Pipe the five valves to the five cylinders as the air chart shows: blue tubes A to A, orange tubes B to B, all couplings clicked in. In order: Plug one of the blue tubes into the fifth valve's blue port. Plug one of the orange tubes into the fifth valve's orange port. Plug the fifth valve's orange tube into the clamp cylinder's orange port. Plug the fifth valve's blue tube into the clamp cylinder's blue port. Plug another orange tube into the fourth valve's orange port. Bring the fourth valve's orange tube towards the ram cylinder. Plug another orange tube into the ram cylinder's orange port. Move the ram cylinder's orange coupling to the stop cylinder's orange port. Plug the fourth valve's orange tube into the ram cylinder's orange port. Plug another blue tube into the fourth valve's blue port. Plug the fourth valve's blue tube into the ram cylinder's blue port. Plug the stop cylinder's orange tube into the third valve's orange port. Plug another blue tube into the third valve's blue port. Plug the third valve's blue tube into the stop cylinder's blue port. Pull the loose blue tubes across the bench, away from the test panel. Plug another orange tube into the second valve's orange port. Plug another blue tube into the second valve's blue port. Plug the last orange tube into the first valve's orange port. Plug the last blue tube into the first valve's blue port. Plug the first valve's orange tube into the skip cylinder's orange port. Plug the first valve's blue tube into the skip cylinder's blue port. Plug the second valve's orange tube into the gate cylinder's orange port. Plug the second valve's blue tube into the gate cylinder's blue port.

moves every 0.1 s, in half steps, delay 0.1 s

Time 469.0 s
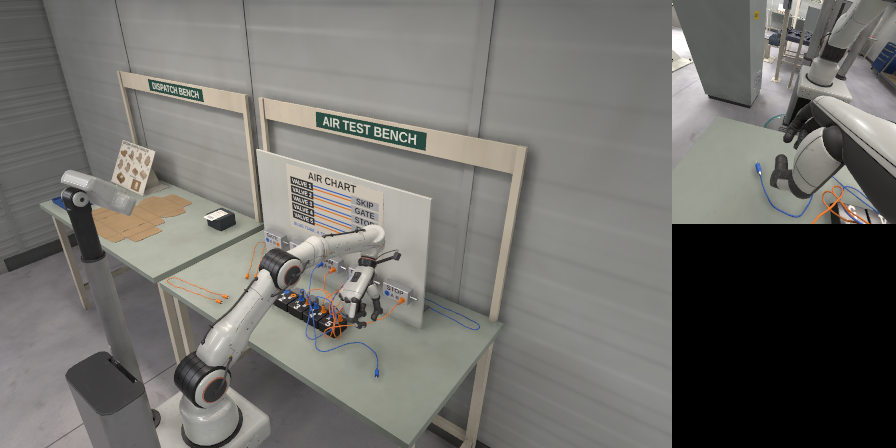C528 R519756556524593472425500434013t524542655i525591656m509561606r486557594l470556585e453681528

R512546492500534500500
R512550492502534499500
R515558493502534499500
R513560494503534501500
R513570494503532501500
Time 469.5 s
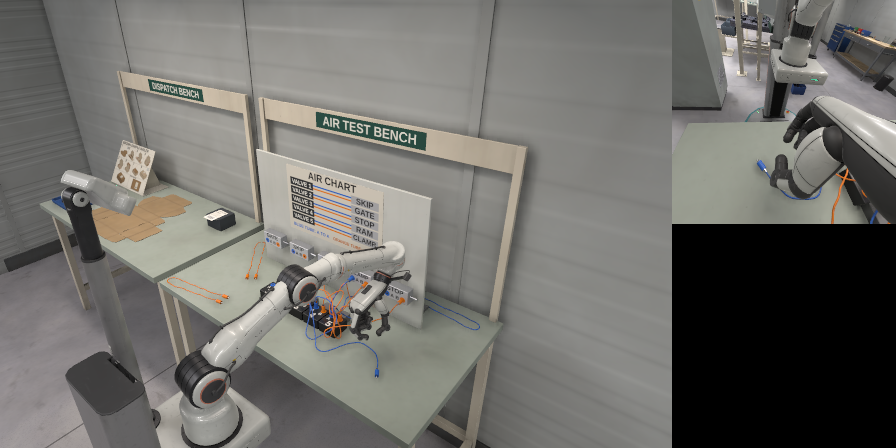C528 R523771554513593464406500466013t524542655i525591656m509561606r486557594l470556585e464696529

R513578494502532499500
R509580496502526499500
R508572497503518498500
R506554498503510498500
R504538500503504498500
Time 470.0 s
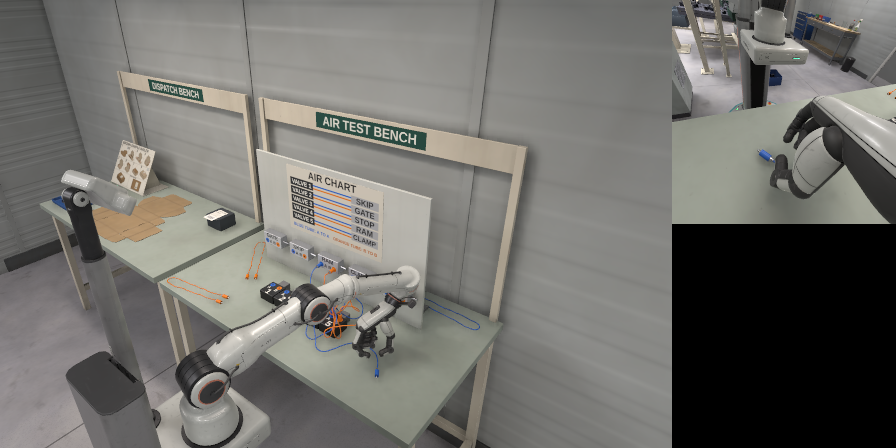C528 R525791553503592462400499491013t524542655i525591656m509561606r486557594l470556585e472712527

R502524499
R500512500
hold
hold
hold
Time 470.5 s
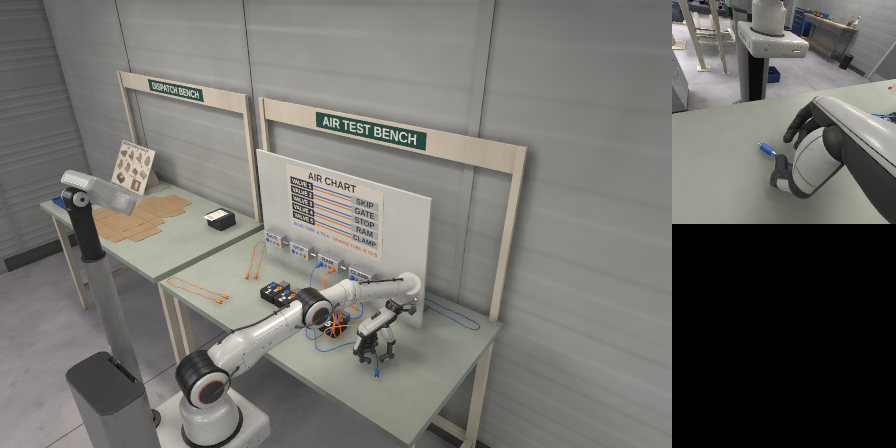C528 R525796553503593463400500492013t524542655i525591656m509561606r486557594l470556585e473715527

hold
hold
hold
R497498499
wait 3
R498500482500498500500
R498504468501496502500
R501508464501494502500
